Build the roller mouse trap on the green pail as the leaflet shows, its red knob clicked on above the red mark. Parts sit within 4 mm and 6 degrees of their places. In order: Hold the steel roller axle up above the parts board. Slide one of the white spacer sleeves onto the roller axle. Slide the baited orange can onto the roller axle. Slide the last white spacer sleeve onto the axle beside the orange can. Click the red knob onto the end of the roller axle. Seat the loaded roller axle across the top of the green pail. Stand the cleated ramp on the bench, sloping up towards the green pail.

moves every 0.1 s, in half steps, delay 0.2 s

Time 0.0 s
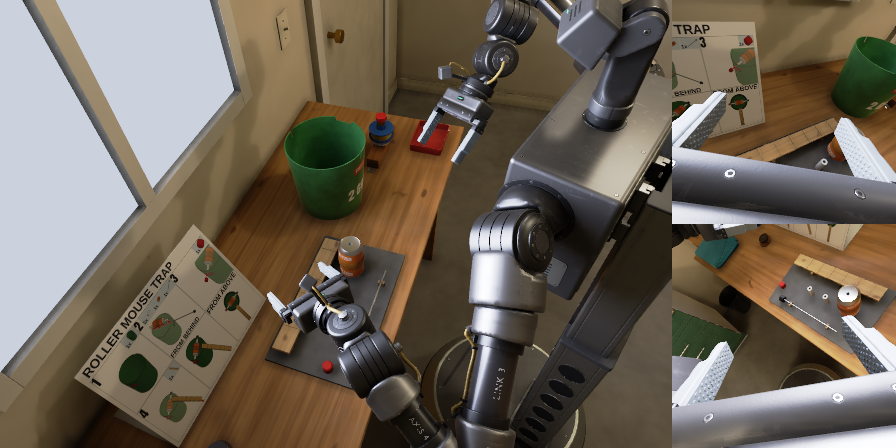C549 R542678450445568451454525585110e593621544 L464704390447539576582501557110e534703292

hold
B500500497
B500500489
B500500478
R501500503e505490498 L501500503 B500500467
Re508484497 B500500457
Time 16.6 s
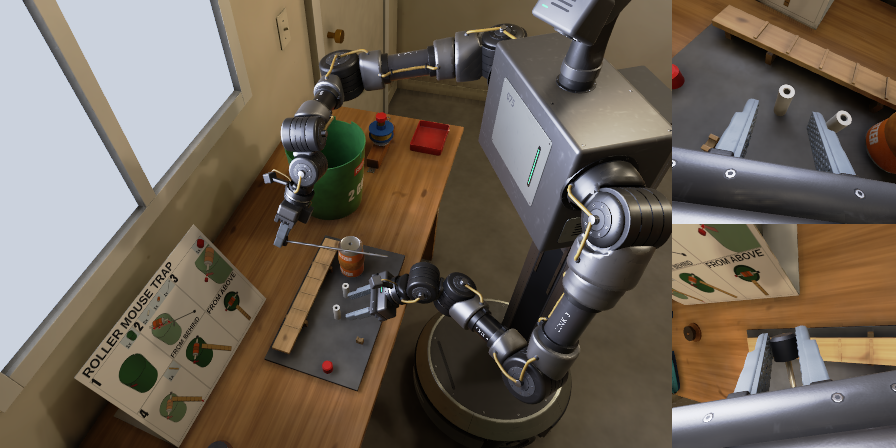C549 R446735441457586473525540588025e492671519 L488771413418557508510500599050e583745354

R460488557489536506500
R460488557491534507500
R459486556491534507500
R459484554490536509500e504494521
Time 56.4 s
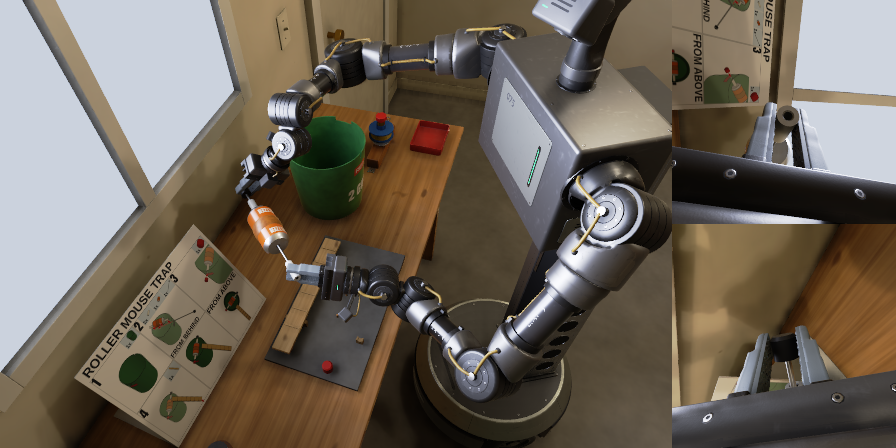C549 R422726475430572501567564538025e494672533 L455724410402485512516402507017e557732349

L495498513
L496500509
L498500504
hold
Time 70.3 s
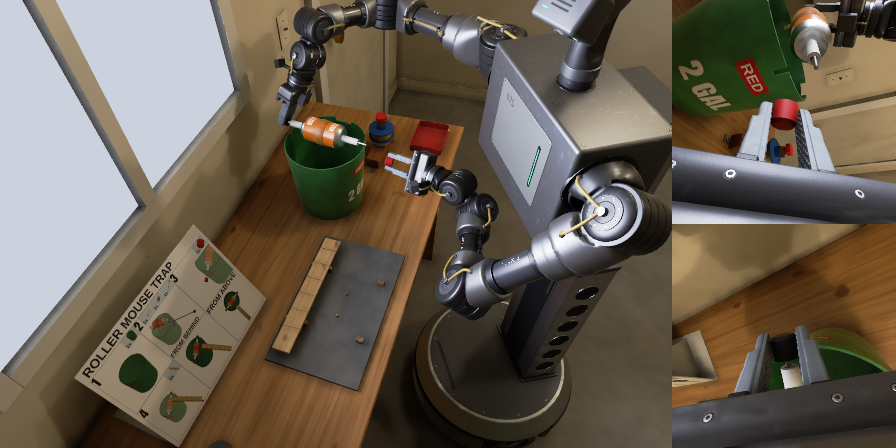C549 R445723541459591495547526585025e521659579 L519729501426514566526416547025e554735397

R502512501e488494488
R502504501
hold
hold
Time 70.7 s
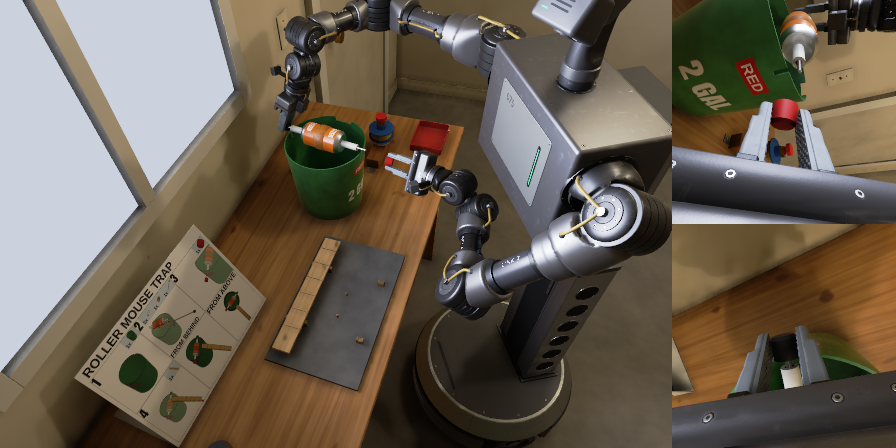C549 R445727541463593502548517586025e518658576 L519729501426514566526416547025e554735397

R501502498 L497502501500504500500
R501506498 L492504503499508497500
R501510498500502500500 L484508506496514494500
R500514500 L478510510494520489500
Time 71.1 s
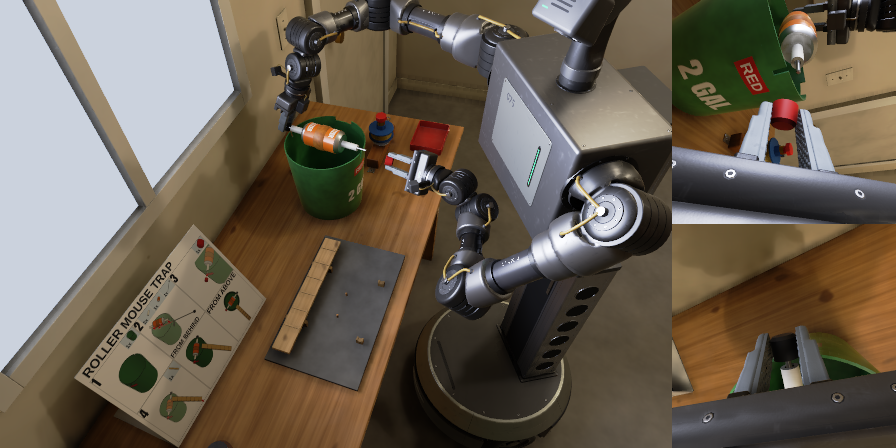C549 R445727541463593502548518586025e519658576 L519729502427514566526416547025e553734397

R500520500 L474512511492522488500
R500522500500500500500 L474514511493524486500
R500522500 L476514511493524486500
R498522499 L478510510493524486500
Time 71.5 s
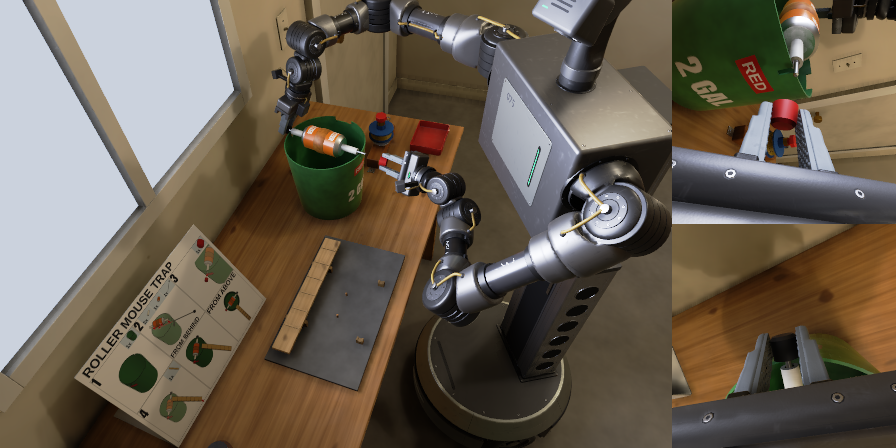C549 R445731541463593502548517586025e518660576 L515732504437522575527416547025e542727388

R500516500 L483508508493518491500
R500510500 L490504504494512493500
R501504498 L497502503
hold
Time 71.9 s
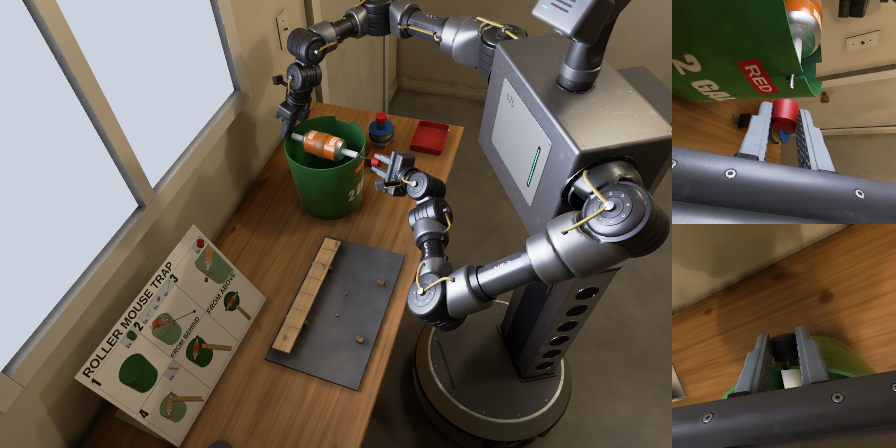C549 R445735542462593502548517586025e518661576 L510733506449529581527416547025e536722384

hold
R501502498500500500500
hold
L498500499
L493498501
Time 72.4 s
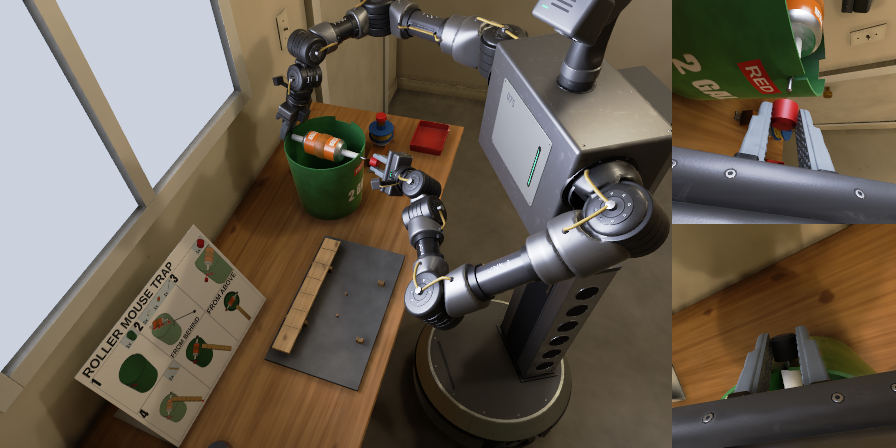C549 R445735542462592502548518586025e519662576 L510734506452531582527416548025e535720384

L488498503501500498500
L482498506
L482500507
L483500510
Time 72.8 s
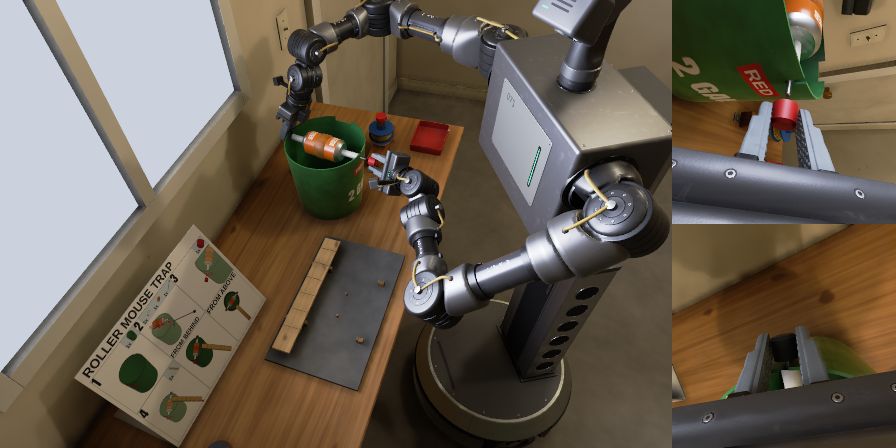C549 R445735541462592502548518586025e519662576 L508734507452531582526416547025e534720384

L485500509
L485498509
L487500505
L490500504
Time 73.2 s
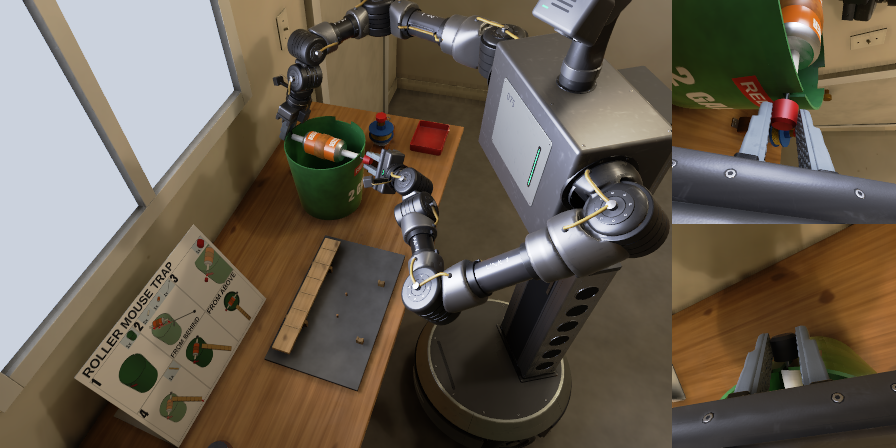C549 R445735541462592502548518586025e519662576 L505734509452531582526416547025e534719386

hold
L495498502
hold
hold
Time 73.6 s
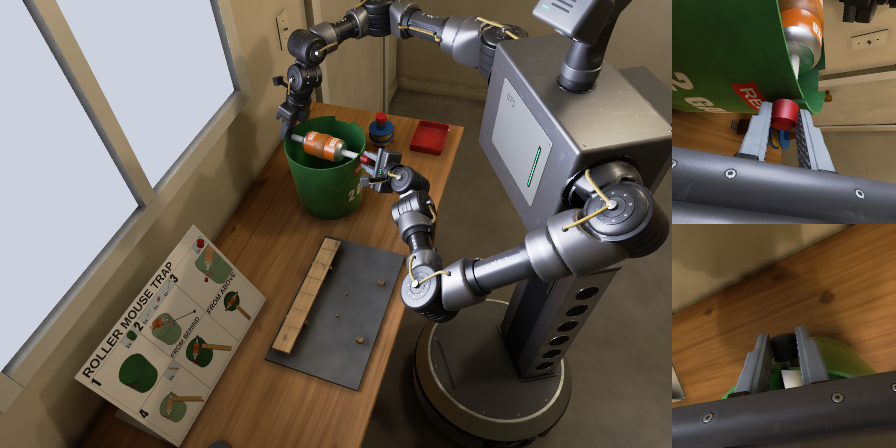C549 R445735541462592502548518586025e519662576 L504734509452532582526416548025e533718387

hold
R506502496 L493498501
R507504494499500497500 L490498502
R509504493 L488498503501498503500
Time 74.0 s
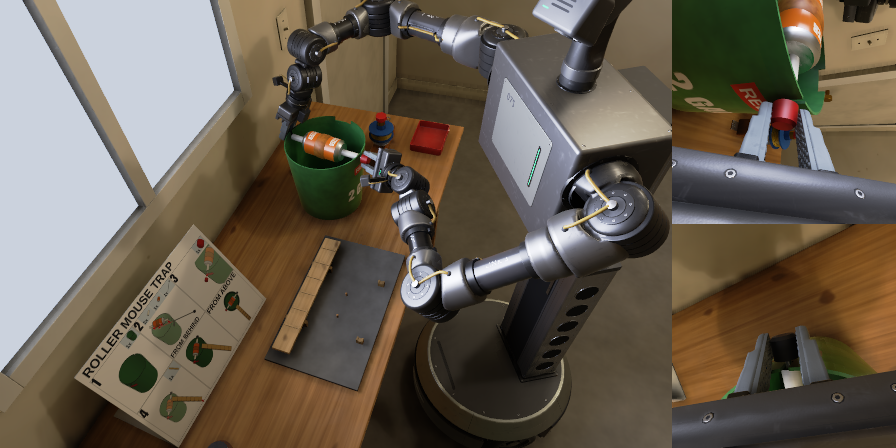C549 R444735541462592502548518586025e519662576 L504734510452532582526416548025e533718387

R512504492 L485498504
R513504490498498495500 L481498505501496503500
R515506489 L478498506
hold
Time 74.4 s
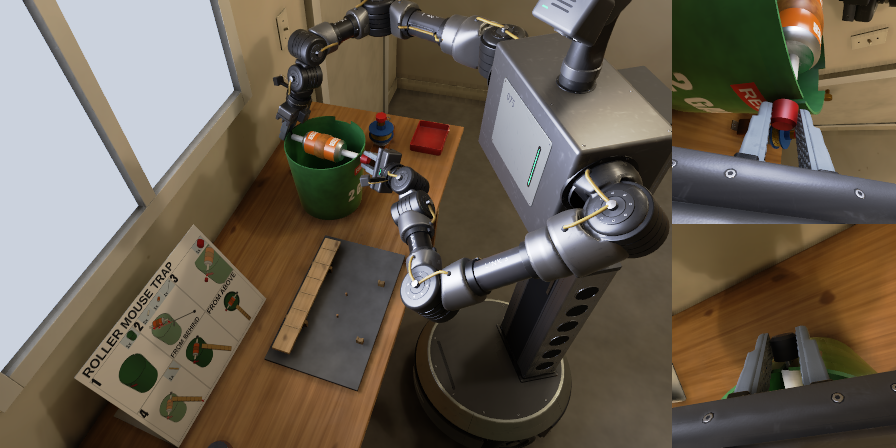C549 R444735541461592503548518586025e519662576 L504734510452531582527416547025e533718387

hold
R512504492 L486498503502496501500
R509504495500500496500 L491498501
R505502498 L496498500500498500500
R503502499499500497500 L500500500500500500500
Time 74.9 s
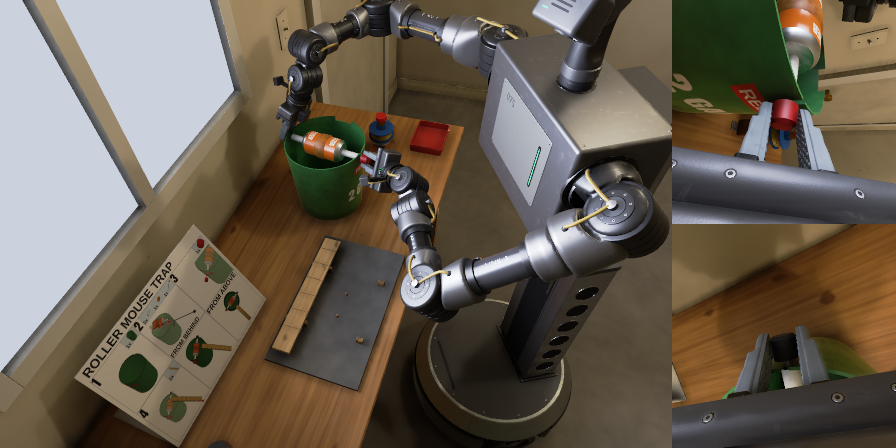C549 R444735541461592502548518586025e519662576 L503734510452531582526416547025e533718387

R500502500500500500500 L501500498
L503502499
R499502502 L503500499
hold
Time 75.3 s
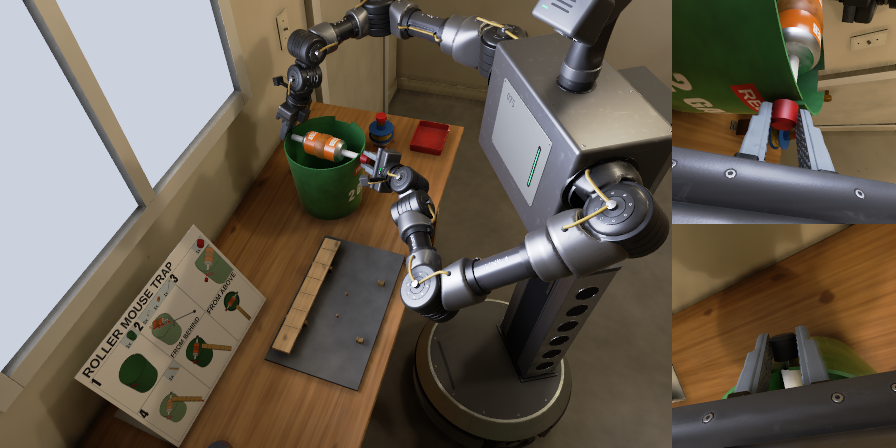C549 R445735541462592503548517586025e519662576 L503734510452531582526416547025e533718387

hold
R500502500
L501500498500500500525
hold
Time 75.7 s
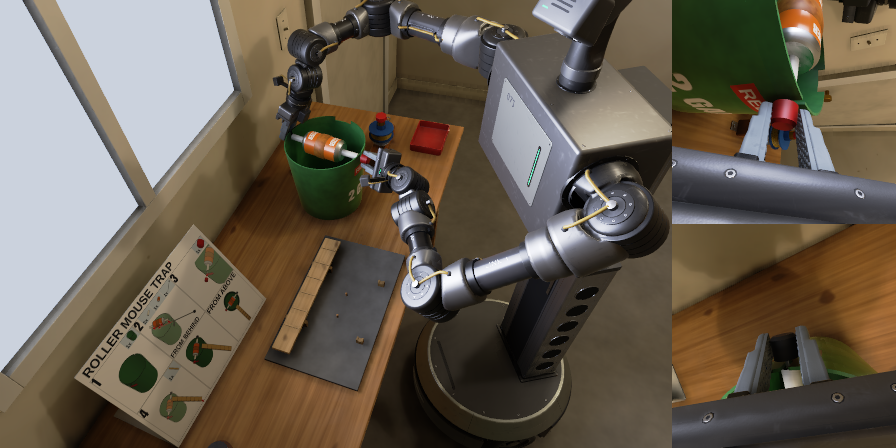C549 R445735541462592503548518586025e519662576 L503734510452531582526416547025e533718387

hold
hold
hold
hold
L500498500
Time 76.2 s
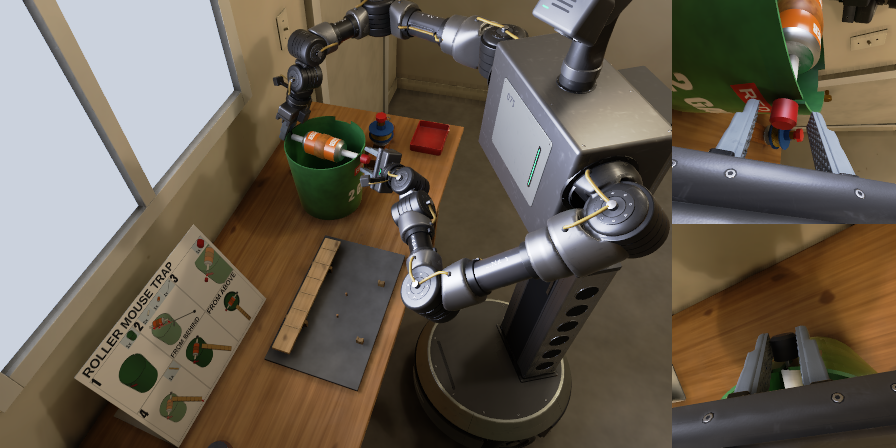C549 R445735541462592503548517586025e519662576 L504734509452531582526416547050e533718387

L505494489e496494490
L511488479
L519468465
R501502498 L525448456
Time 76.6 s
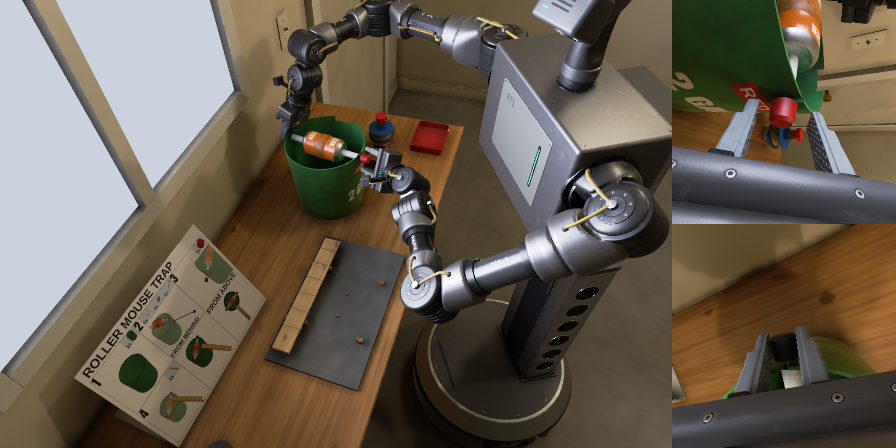C549 R445735541462592503548518586025e519662576 L504733508452531582526416547050e533718386

R498502495499496497500 L522426459
R496502490499490497500 L517418470
R493502482500484500500 L511416479
R491502476500478500500 L509426484
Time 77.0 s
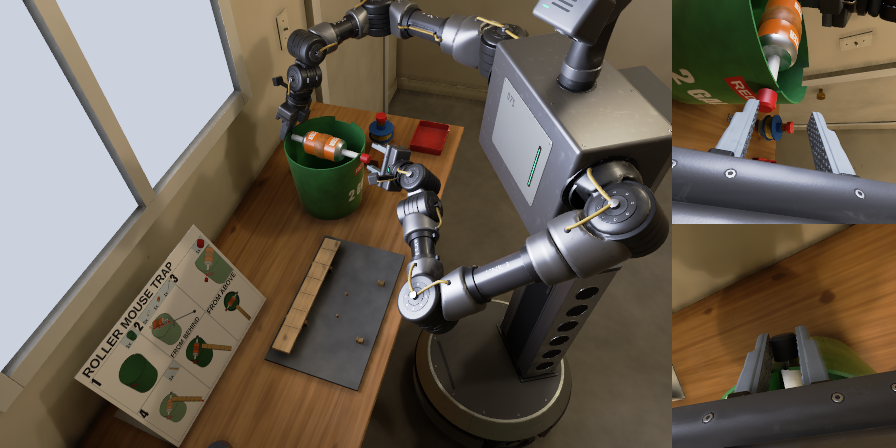C549 R444735540462593501545517587025e518662575 L509719500452531582526416547050e529713378

R488502471500476500500 L505442489e474460500
R489502469500476500500 L503462493e480468500
R491502475500480500500 L502482496
R494502482498486499500
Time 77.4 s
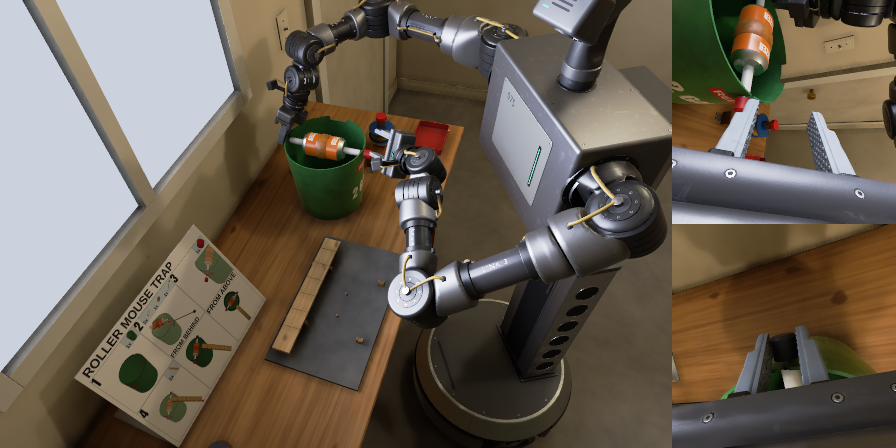C549 R442735535462592496531517593025e517662574 L510707497452531582526416547050e524706377

R499502493
R500502500
hold
hold
